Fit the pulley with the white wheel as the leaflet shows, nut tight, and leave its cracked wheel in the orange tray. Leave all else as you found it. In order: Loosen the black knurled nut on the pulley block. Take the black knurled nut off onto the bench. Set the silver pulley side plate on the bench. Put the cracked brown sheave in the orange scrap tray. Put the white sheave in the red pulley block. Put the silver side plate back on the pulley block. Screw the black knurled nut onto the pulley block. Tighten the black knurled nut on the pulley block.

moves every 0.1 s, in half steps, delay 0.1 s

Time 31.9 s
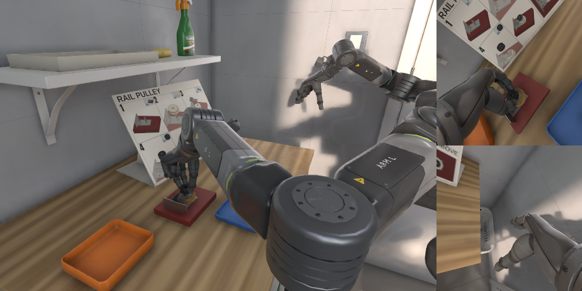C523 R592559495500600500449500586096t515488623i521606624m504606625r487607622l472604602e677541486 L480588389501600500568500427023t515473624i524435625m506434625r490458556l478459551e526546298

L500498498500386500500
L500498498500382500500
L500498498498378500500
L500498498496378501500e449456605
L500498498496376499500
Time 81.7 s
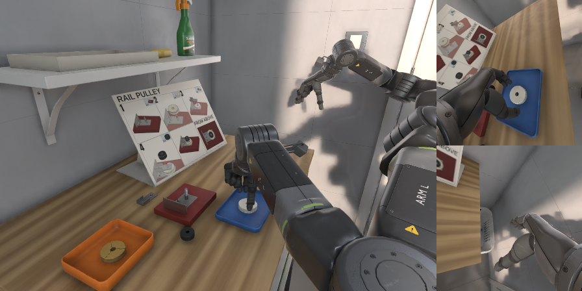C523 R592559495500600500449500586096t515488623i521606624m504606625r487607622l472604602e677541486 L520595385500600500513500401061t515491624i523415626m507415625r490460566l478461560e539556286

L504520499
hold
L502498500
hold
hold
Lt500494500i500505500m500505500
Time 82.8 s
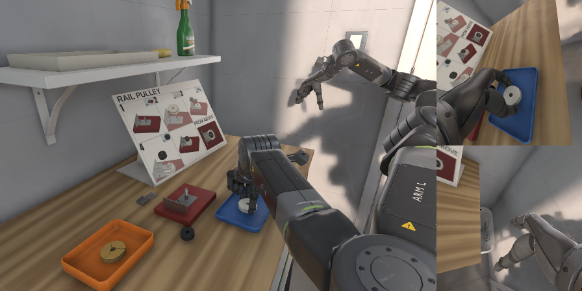C523 R592559495500600500449500586096t515488623i521606624m504606625r487607622l472604602e677541486 L521599386500600500513500401047t515483624i523421625m507421625r490460565l479461559e539555286

Lt500493499i500504500m500505500r500500499l500500499
Lt501485498i500505499m500507499r500500497l500500497
Lt501486498m500505499l501500497
Lt501485498i499508499m500508499r500500497l501499497
Li499508499m500508498r500500497
Ll500500498
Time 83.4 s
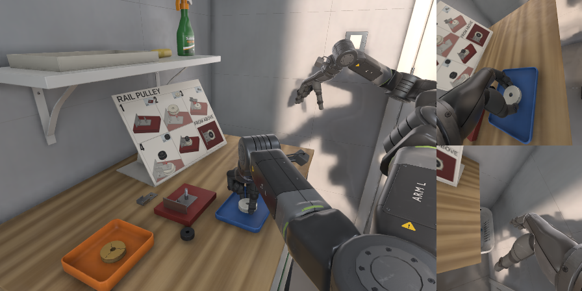C523 R592559495500600500449500586096t515488623i521606624m504606625r487607622l472604602e677541486 L521599386500600500513500401043t515482624i524424625m506423625r490460562l479461556e539555286

Lr500499497l500500498
L502494500
L502476500r500499497l500499498e499508504
L498454500500498500500
L480438501500486500500
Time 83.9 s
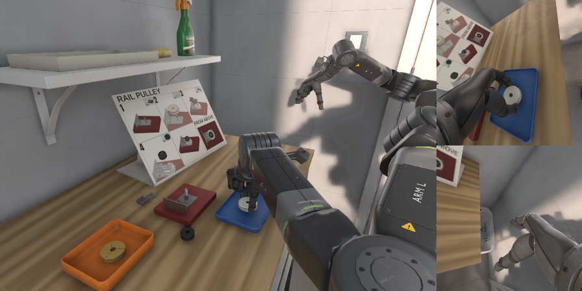C523 R592559495500600500449500586096t515488623i521606624m504606625r487607622l472604602e677541486 L520596386500600500513500401043t515482624i524424625m506423625r490459557l478460552e539556286

L460434502500470500500r500499499l500499499
L432440504500452500500
L412450507500440500500e468484527
L400464509498432500500r499499499l500499499e462480530
L396478507498428502500
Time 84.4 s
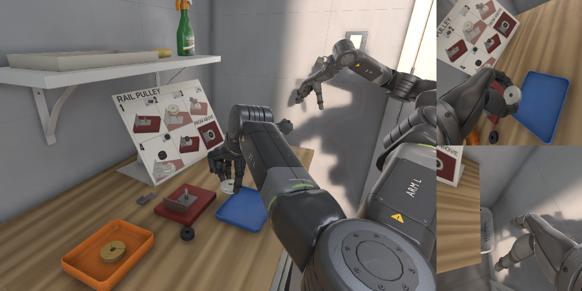C523 R592559495500600500449500586096t515488623i521606624m504606625r487607622l472604602e677541486 L504583387501600500549500413043t515482624i524424625m506423625r490458556l478458551e533553291

L394492508498426502500
L398504507500428502500
L414508507500440502500
L436508503500456502500
L466504501500474502500
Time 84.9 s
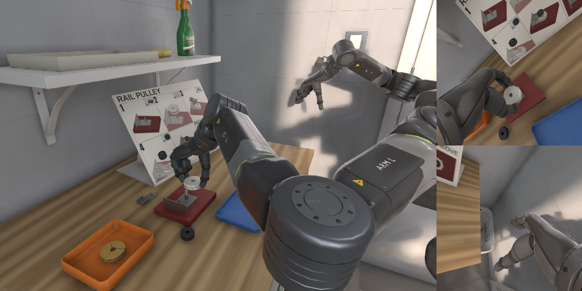C523 R592559495500600500449500586096t515488623i521606624m504606625r487607622l472604602e677541486 L483584389500600500585500447043t515482624i524424625m506423625r489458556l478458551e525546299

L488502500
hold
hold
hold
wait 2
L500504500
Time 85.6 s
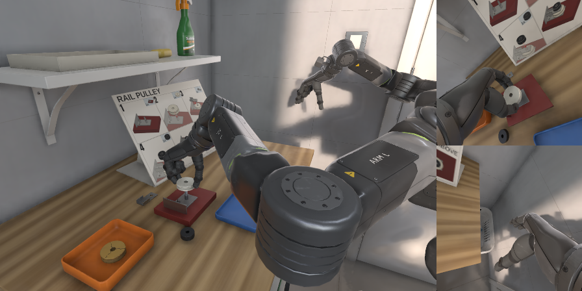C523 R592559495500600500449500586096t515488623i521606624m504606625r487607622l472604602e677541486 L480584389500600500589500454043t515482624i524424625m506423625r489458556l478458551e523544301

L498510500
L498514500
L500512500
L502508498
hold
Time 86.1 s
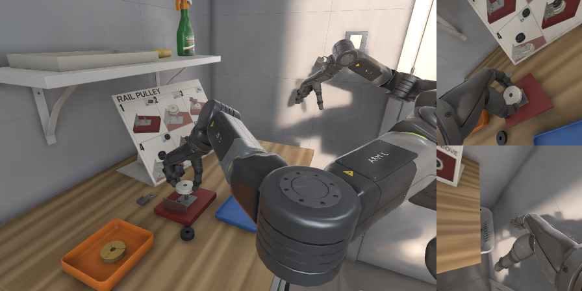C523 R592559495500600500449500586096t515488623i521606624m504606625r487607622l472604602e677541486 L479588389500600500589500453043t515482624i524424625m506424625r489458556l478458551e523544301

hold
hold
L504506499
L504516499
L502522500t502485497m500507499r500499500
L502522500
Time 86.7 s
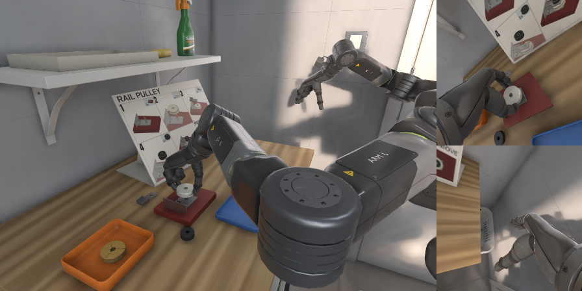C523 R592559495500600500449500586096t515488623i521606624m504606625r487607622l472604602e677541486 L479590389500600500588500453043t515482624i524424625m506424625r489458556l478458551e523545301

L502522500
L504524499
L500514500
L502502500
hold
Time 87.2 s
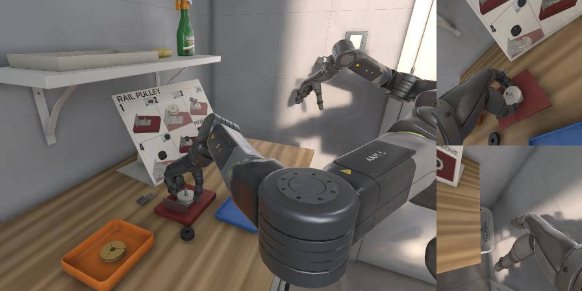C523 R592559495500600500449500586096t515488623i521606624m504606625r487607622l472604602e677541486 L479595389500600500589500453043t516483624i524425625m506424625r490457556l478458551e523544301

hold
Lt500489498i499505499m500505499
Lt500496500i500502500m500502500
Lt500501500i500499500m500499500
Lt500501500i500499500m500499500
Lt500502500i500498500m500498500
Lt500502500i500497500m500497500
Lt500505500i500495500m500495500r500501501l500501501
Lt499504500r500501502l501502505
Lt499502500r500502506l500501503
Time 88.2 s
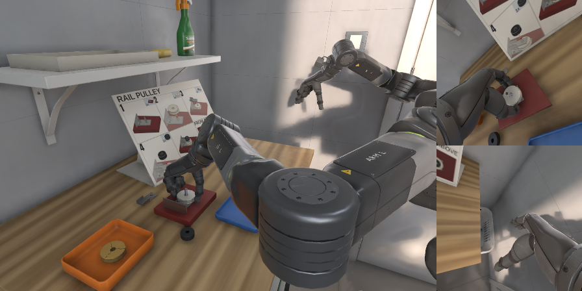C523 R592559495500600500449500586096t515488623i521606624m504606625r487607622l472604602e677541486 L479595389500600500589500454055t516488624i524419625m507418626r490458557l478459552e524544301

Lr500501504l501502505
Ll500500503
Lr500502503
Lr500502503l500500502
Lr500501503
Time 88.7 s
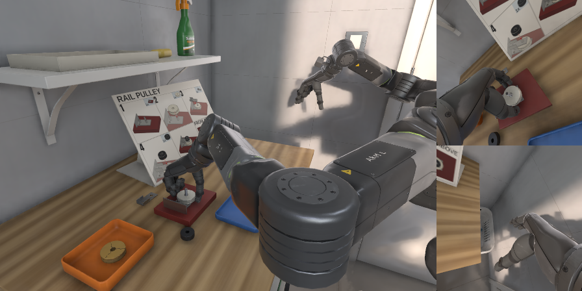C523 R592559495500600500449500586096t515488623i521606624m504606625r487607622l472604602e677541486 L479595389500600500589500454056t515489624i524418625m507417625r490460563l478460557e524544301

hold
Lr500499501l501500501
L502486500r500499501
L502466500r500499501
L500444500l500501501
L494430499r500500501
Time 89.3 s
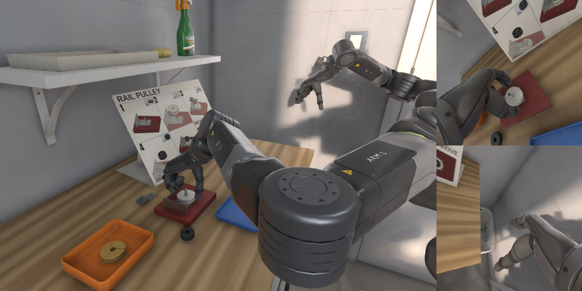C523 R592559495500600500449500586096t515488623i521606624m504606625r487607622l472604602e677541486 L479591389500600500589500454056t515489624i524418625m507417625r490460565l479460559e523544301

L470438500
L436460503
L410484503
L395494503
L399506503
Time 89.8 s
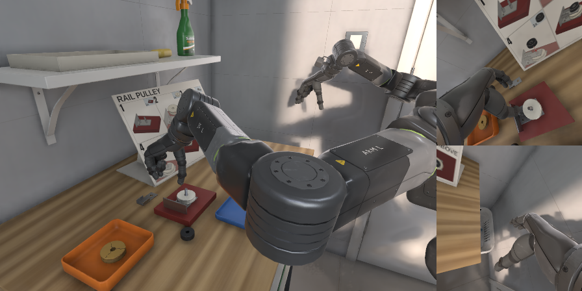C523 R592559495500600500449500586096t515488623i521606624m504606625r487607622l472604602e677541486 L464582390500600500588500453056t515489624i524418625m507417625r490460566l478461560e520541307

L408522504
L431538500
L460546500
L486540498
hold
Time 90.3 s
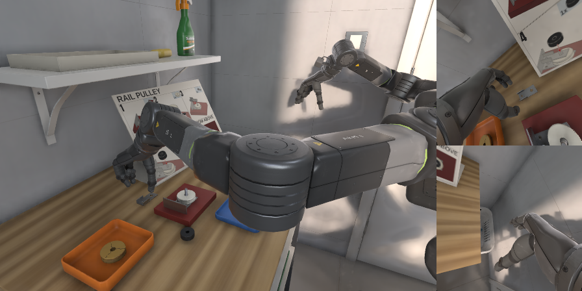C523 R592559495500600500449500586096t515488623i521606624m504606625r487607622l472604602e677541486 L449589391500600500588500453056t515489624i524418625m507417625r490460566l478461560e516539314

hold
hold
hold
L502498500
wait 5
L504496501
hold
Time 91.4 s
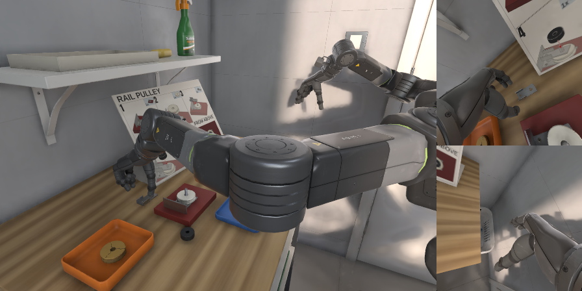C523 R592559495500600500449500586096t515488623i521606624m504606625r487607622l472604602e677541486 L449591390500600500589500454056t515489624i524418625m507417625r490460566l478461560e516539314

hold
hold
L503518510t500497500i500503500m500503500
L505538519t500495500i500505500m500505500
L505550518498498500500t500495500i500505500m500505500
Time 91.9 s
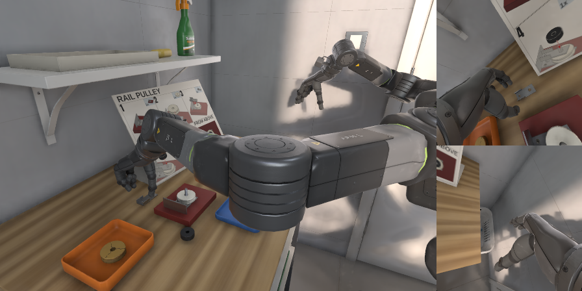C523 R592559495500600500449500586096t515488623i521606624m504606625r487607622l472604602e677541486 L449593392500600500588500453053t515487624i524420625m506419626r490460566l478461560e516539314

L503542508t500496500i500505500m500505500
L502524502t499500500i500501500m500501500
Lt500496500i500502500m500503500r500500499l501500499
Lt500499500r500499500l501500500
Lt500497500i500502500
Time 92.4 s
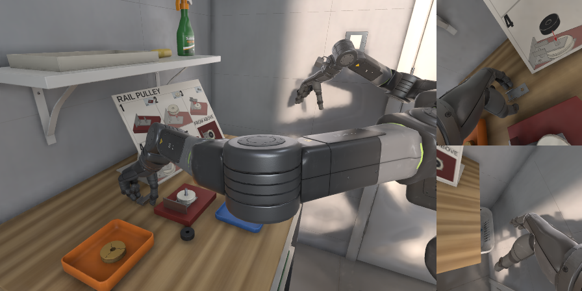C523 R592559495500600500449500586096t515488623i521606624m504606625r487607622l472604602e677541486 L449601394500600500589500454041t515482624i524425625m506425625r490460566l479461559e515539317

Lt500492499i500505500m500505499r500500498l500500499
Lt500495500i500505500m500506500r500501500l500499500
Lt500491500i500510500m500510500l500500501
Lt500496500i500505500m500504500r500500501l500500501
Lt500494499i500503499m500502499r500499500l500500499
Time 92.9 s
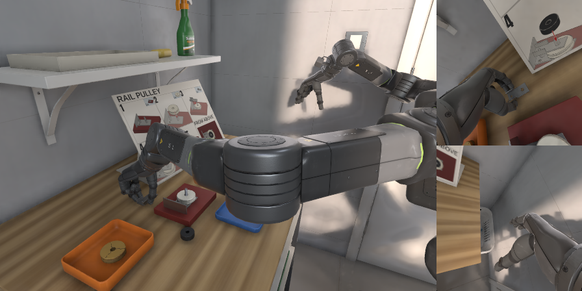C523 R592559495500600500449500586096t515488623i521606624m504606625r487607622l472604602e677541486 L449601394500600500589500454025t515474624i524433626m506434625r490460566l479461560e515539317

Lt501487496i499506498m500505497r500500498l500500497
Lt502479493i498511497m499510496r500500497l501500497
Lr500500497
Li499511497m499510497r500500497l501499497
Li499511497r500500497
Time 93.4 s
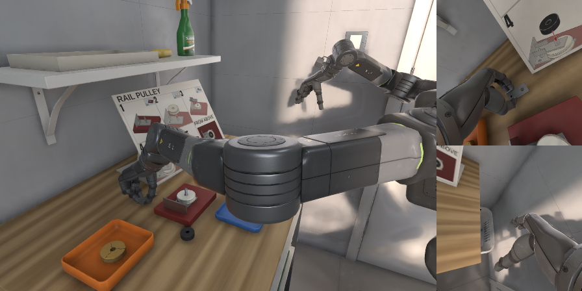C523 R592559495500600500449500586096t515488623i521606624m504606625r487607622l472604602e677541486 L449601394500600500589500454021t515470623i523434625m506435624r490460563l479461557e515539317

Lr500500497l500500498
Lr500500497l500500498
L502492500
L502476500r500499497l500499498
L504454499
L508434497
